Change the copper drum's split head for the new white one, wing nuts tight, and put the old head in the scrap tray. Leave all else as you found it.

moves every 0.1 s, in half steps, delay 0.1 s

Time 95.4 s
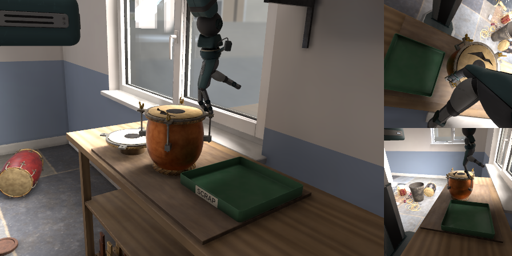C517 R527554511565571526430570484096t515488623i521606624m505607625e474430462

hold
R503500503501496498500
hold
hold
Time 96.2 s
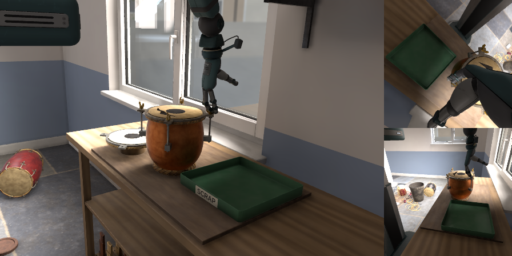C517 R528554515557570544442571461096t515488623i521606624m504605625e474430462

R500488473509594511500
R494486465512618514500m499497500
R488488465512622514500m499498500
R478492468512622514500
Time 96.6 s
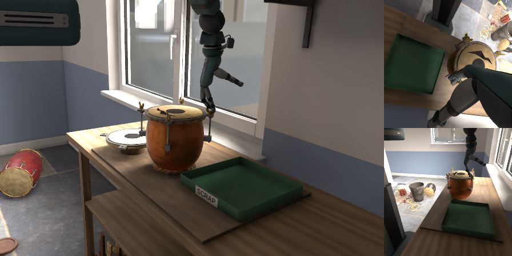C517 R528552509568572513427568502096t515488623i521606624m504604625e474428461

R473496473512622514500m501503500
R467500477512622514500
R463504484512620514500m501503500
R462504495512620514500
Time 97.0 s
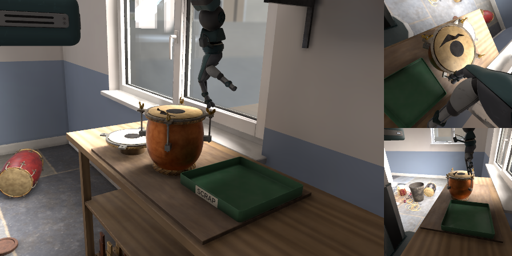C517 R522551501549580465452558566096t515488623i521606624m504605626e474426459

R460504502512620514500
R461504511512620514500
R466502517512620514500
R470500524512622514500
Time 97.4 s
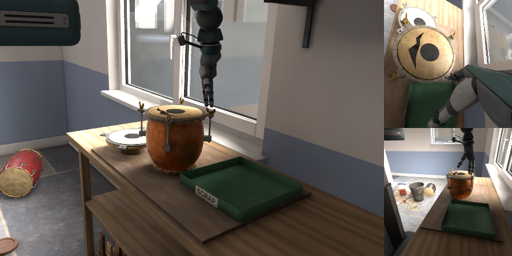C517 R512552500500587450517549585096t515488623i521606624m504606626e473425459

R474498530514622515500
R483496535512620514500
R491496535512620514500
R500496535512620514500
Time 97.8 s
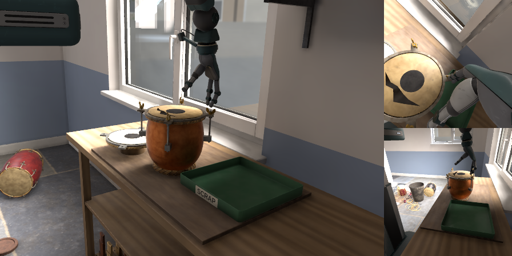C517 R505552509454587484578548540096t515488623i521606624m504606626e472424460

R506494535514622515500
R513494531512622514500
R521494527512620514500
R527494521512620514500
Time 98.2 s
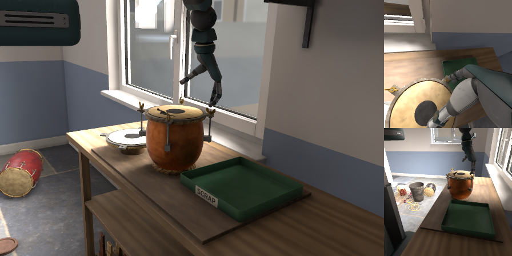C517 R506551517452582530581555479096t515488623i521606624m504606626e471424460

R531494516512620514500
R534496506512620514500
R536500499512620514500
R536510490512620514500
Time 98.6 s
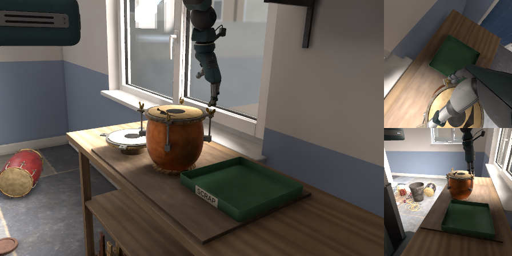C517 R515549521494573568525567430096t515488623i521606624m504606626e471425461

R531520487510604514500
R516522496501524502500
R501516511494436492500
R490510520490390486500
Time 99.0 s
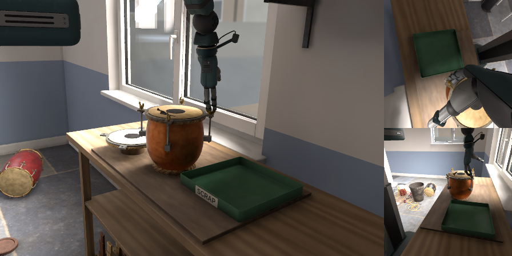C517 R521553520523570567486571431096t515488623i521606624m504606626e472428462

R483504522488380486500
R477504520488380486500
R469506518490380484500
R466504508490380484500
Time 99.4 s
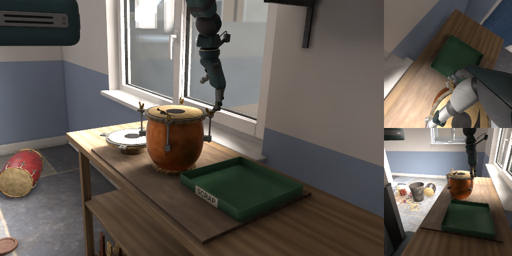C517 R515554523475576559549563440096t515488623i521606624m503608625e473431463

R463504497490378484500
R464504487488378484500m502496501
R467506477488378484500
R473506471488380486500m502495501
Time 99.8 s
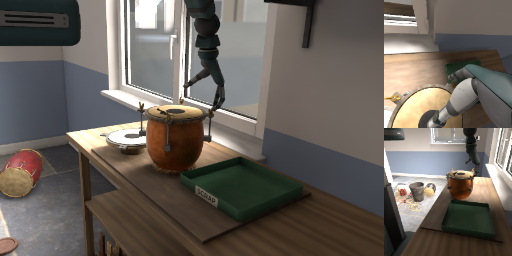C517 R507556520448585510585551507096t515488623i521606624m503609625e472431464

R481504465488380486500m502495501
R491502462488380486500m502494501
R498502460488380486500
R508502461488378486500m501494501
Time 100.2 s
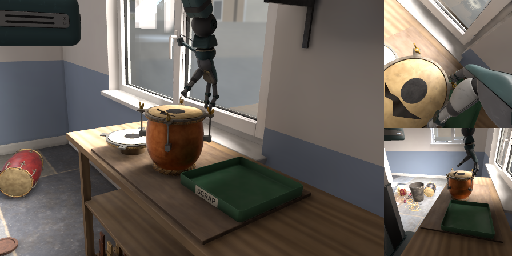C517 R505557512465588469563547562096t515488623i521606624m505608625e472429463

R518500464488378486500
R528498469488380486500
R533496475488380486500
R539494483488378486500
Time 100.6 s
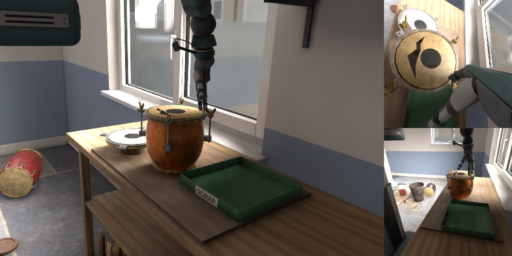C517 R510557504514586450499550586096t515488623i521606624m505606625e472428463

R542494492488380486500m499496501
R544494501488380486500
R543494509488380486500
R540494521488380486500m499496500
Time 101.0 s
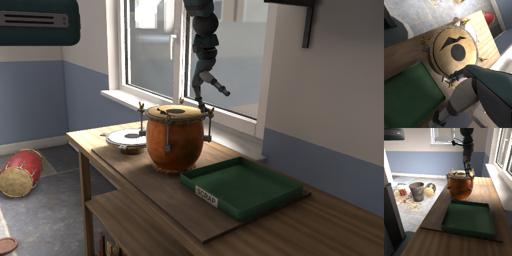C517 R520555504558578476440561552096t515488623i521606624m505606625e473428462

R535494528488380484500
R529494536488380484500
R520494537490388486500m499496501
R513496527492428491500m498496501
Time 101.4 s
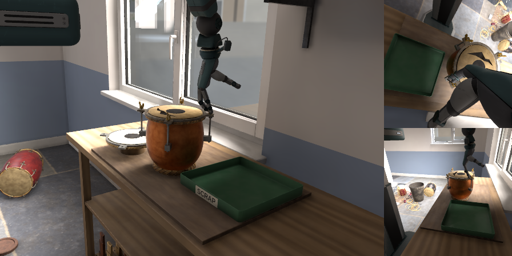C517 R527554512563571532433570477096t515488623i521606624m505606625e474430462

hold
R501500502501496498500
hold
hold
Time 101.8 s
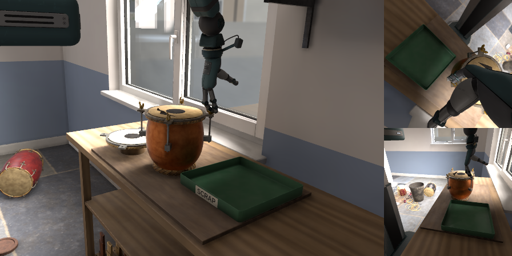C517 R528554515556570544442571461096t515488623i521606624m504606625e474430462

R502494486507550504500
R501490471511600512500
R494486465512622514500
R488486465512622514500m500496501
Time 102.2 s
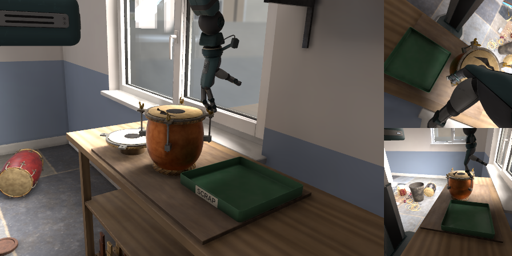C517 R528553511566571526430570485096t515488623i521606624m504606625e474429461

R480490469512622514500
R473498473512622514500m501502500
R467502479512622514500
R463504484512622514500m500503499
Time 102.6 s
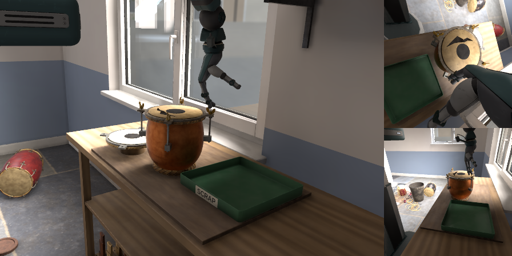C517 R524551502558578475441561552096t515488623i521606624m504603626e474426459

R462504495512620514500m500502499
R460504502512620514500
R461502511512620514500
R466502517512620514500
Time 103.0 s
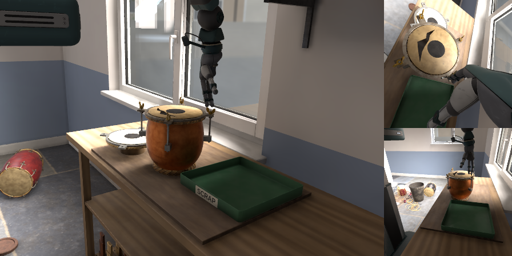C517 R513552500506586450509550586096t515488623i521606624m504606625e473424459

R470500524512620514500
R474498530514620515500
R483496535514620515500
R489496534512620514500
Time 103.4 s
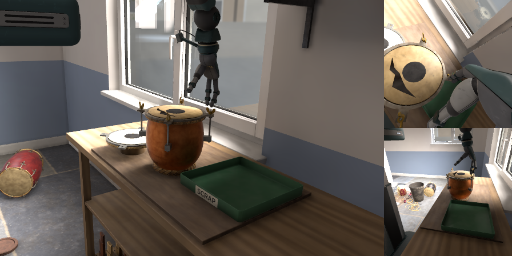C517 R506552506461588474569547555096t515488623i521606624m504606625e472424459

R500496535512620514500
R506496533512622514500
R513494531512622514500
R521494527512620514500
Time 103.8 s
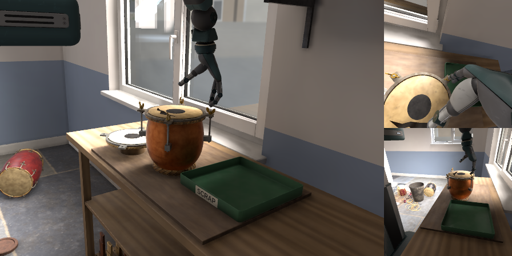C517 R505551514449584517585553497096t515488623i521606624m504606625e471424460

R527494521512620514500
R531494516512620514500
R534494506512620514500
R536498499512622514500
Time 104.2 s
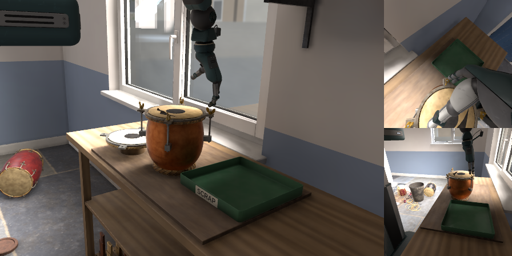C517 R512549521481575564541565436096t515488623i521606624m504606625e471424461

R536510490512620514500
R531520487510604514500
R516522496501524502500
R501518511494436492500
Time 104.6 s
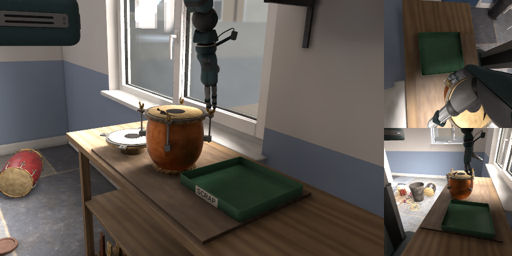C517 R521552520526570566482571432096t515488623i521606624m504606625e472428462

R490510520490390486500
R485504522488380486500
R476504522488380484500
R469506518490380484500m502498501
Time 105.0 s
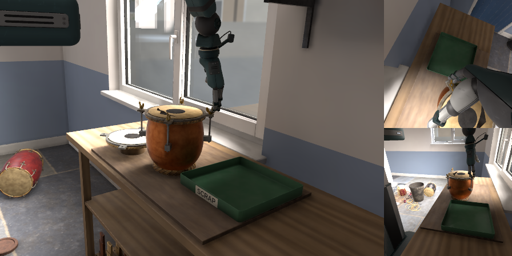C517 R517554523487574565534565432096t515488623i521606624m503608625e473430462

R464504508490380484500
R463504497488378484500
R465506485488378484500m502496501
R467506477488378486500m502495501
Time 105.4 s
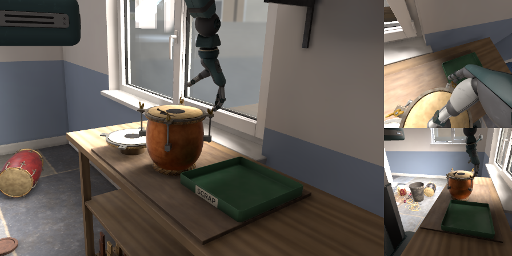C517 R509555523451582530581555481096t515488623i521606624m503609625e473431463

R473504471488380486500m502494501
R481504465488380486500m502494502
R491504462488380484500
R498502460488378486500m501494501
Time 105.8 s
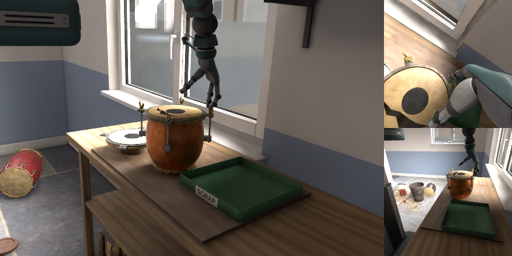C517 R505556515457588479573548548096t515488623i521606624m504608625e472430463

R508500461488378486500
R518500464488380486500
R528498469488380486500
R533496475486380485500
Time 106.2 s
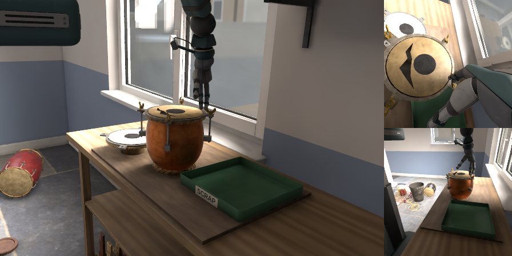C517 R509557505507587450507549587096t515488623i521606624m505606625e472428462

R539494483486380485500
R543494490488380486500m500496501
R544494501488380486500
R543494511488378486500m499497501
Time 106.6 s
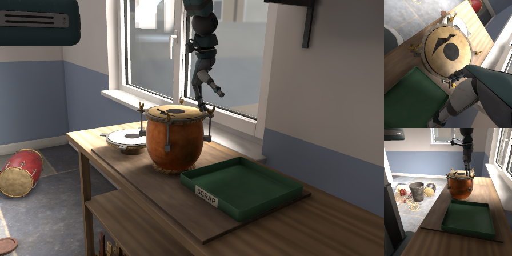C517 R517555503549580466451558565096t515488623i521606624m505606625e473428462

R540494521488380486500
R535494528488380484500
R529494536488380484500m498497500
R520494537490388486500
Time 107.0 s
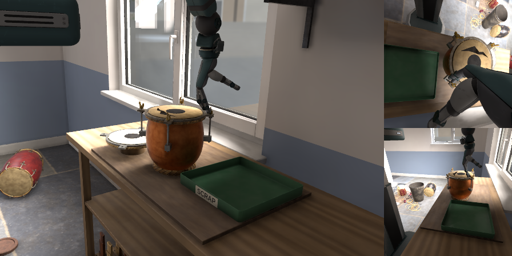C517 R526554510567572520428569493096t515488623i521606624m505606626e474429461

R513496527494428492500
hold
R503500503501496498500m499495501
hold
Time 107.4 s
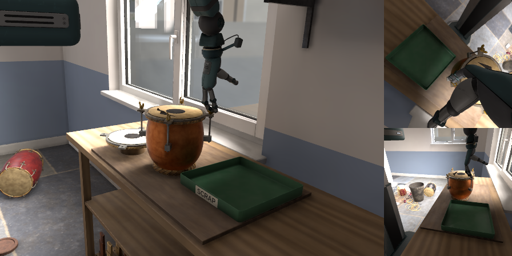C517 R528553515556570544442571461096t515488623i521606624m504607625e474430462

hold
R500496485506550506500
R501490471511600512500
R494486465513622512500
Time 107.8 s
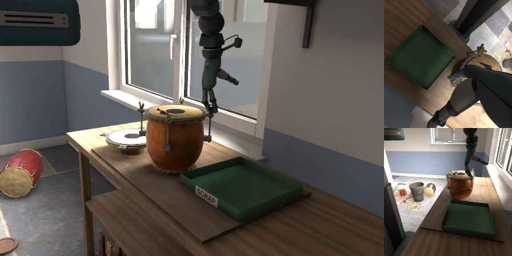C517 R528553513560570538437571469096t515488623i521606624m504606625e474430461

R488486465512622514500
R480490469512622514500
R473498473512624514500m500501500
R467502479512622514500m501503499
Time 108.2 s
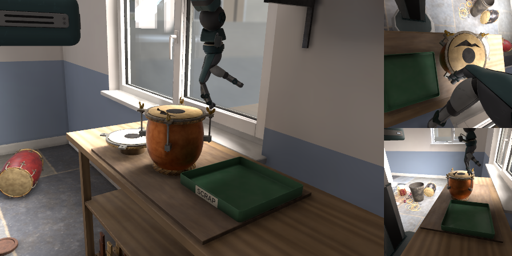C517 R525551503561577481436562545096t515488623i521606624m503603626e474426459

R463504484512620514500
R460504494512620514500
R460504502512622514500m500501500
R461502511512622514500
